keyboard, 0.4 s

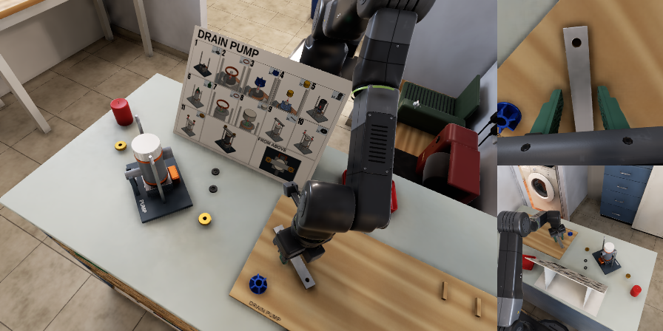R 154 620 220, 0 100 0, 90 0 43, 40. Base. Camera 646, 7 80 59, 100 -9 0

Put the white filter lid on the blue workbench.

> a26 r66 w14
